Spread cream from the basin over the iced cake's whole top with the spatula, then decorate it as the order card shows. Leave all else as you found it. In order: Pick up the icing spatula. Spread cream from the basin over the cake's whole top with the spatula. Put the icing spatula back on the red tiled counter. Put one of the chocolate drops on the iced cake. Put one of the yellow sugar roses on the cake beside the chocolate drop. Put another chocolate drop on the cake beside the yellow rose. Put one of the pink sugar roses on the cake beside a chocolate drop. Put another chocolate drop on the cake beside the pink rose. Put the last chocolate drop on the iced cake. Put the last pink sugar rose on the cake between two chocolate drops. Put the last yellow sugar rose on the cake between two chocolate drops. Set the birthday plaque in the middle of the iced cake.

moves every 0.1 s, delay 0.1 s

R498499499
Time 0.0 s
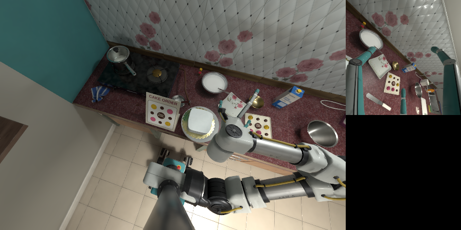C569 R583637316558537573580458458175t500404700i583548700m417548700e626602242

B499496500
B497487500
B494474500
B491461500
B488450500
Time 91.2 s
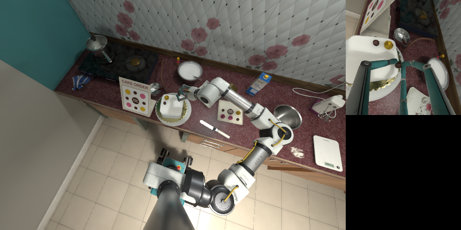C569 R508692367454574549565490575010t500474699i503498699m496503700e616644285

R478527500
R492525499
R497519499
hold
hold
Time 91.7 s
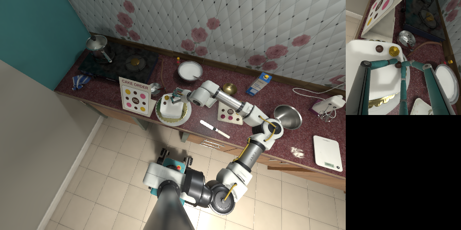C569 R503701367453574548564491577010t500474699i503498699m496503700e614649288

R499501499
hold
hold
hold
hold
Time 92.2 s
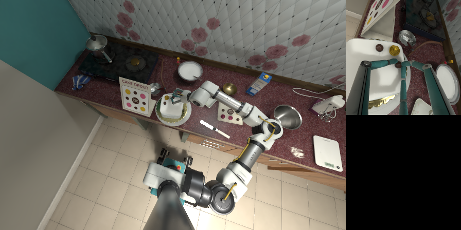C569 R503702367453574548564491577010t500474699i503498699m496503700e614649288

hold
R498500499
R498500499500500499500
hold
hold
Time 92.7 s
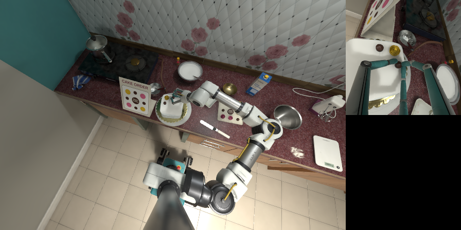C569 R503702367453574548564491577010t500474699i503498699m496503700e614649289

hold
Rt500494500i502505500m497502499
Rt500491501
Ri502505500
Rt500491501i503504501
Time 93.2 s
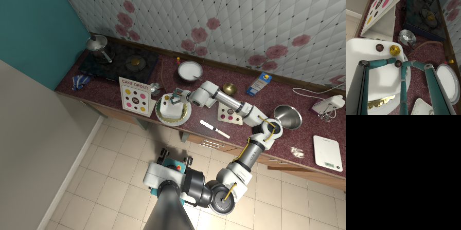C569 R503702367453574548564490577019t500466699i505503699m493505699e613649289

Rt500492501
Rt500493500
Rt500493500i501500500
Rt500494500
Rt500494500
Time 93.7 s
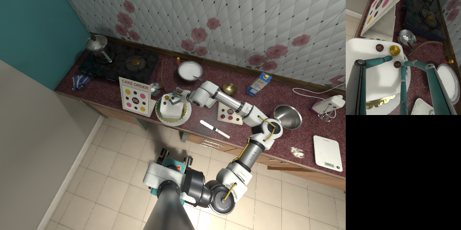C569 R503702367453574548564490577029t500454700i507504700m493505699e613649289

hold
hold
hold
hold
R499487500
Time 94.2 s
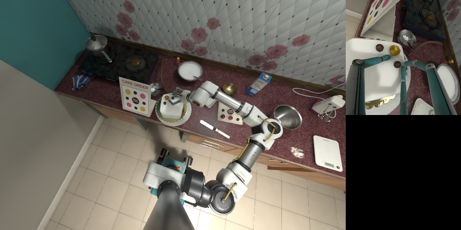C569 R503702367453574548564490577031t500451700i507504700m493505699e613649289

R501475499500501500500
R515467494500505500500
R532468488500510500500e522480475
R552480481500515500500e533484461
R568493477500520500500e539490450
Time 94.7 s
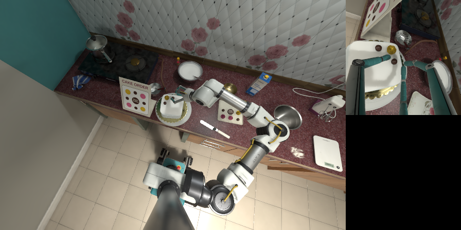C569 R512692365458574552570491571031t500451700i507504700m493505699e619642282

R576505474500522500500e542498442
R579512473500524500500
R579517473500524500500
R578521474499524499500
R576526475499523499500
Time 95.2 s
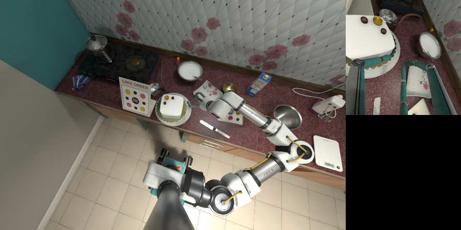C569 R545697356476574563589491544031t500451700i507504700m493505699e634644258

R575530476499523499500e522513441
R574534476499523499500e519513441
R573536476500523499500e514514444
R573538476500523499500e512515444
R572538477500522500500e508515447
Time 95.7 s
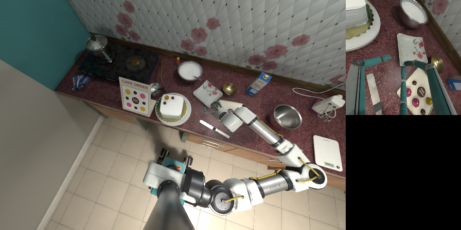C569 R577711347497574567599491514031t500451700i507504700m493505699e642649236

R568535479500521500500e505513453
R560532481500519499500e503511462
R547524485500515499500e501507472
R533517489499510499500
R519510493499506500500
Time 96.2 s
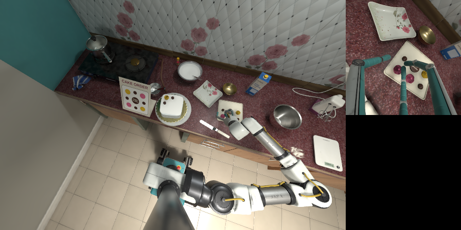C569 R602724340514574566599491490031t500451700i507504700m493505699e643653221

R510505496
R503501498500502500500
hold
hold
hold
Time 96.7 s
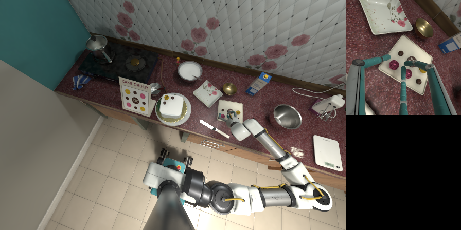C569 R605725339516574565599491487031t500451700i507504700m493505699e643654220

hold
hold
hold
R498498500
hold
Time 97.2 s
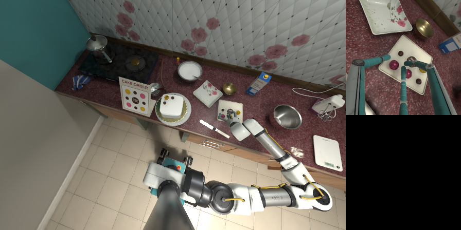C569 R604725339516574565599491487031t500451700i507504700m493505699e643654220

hold
R499510500t500505500i495497500m504497500
R500521500500499499500
R500525500t500505500
R500521499t500505500m504498500
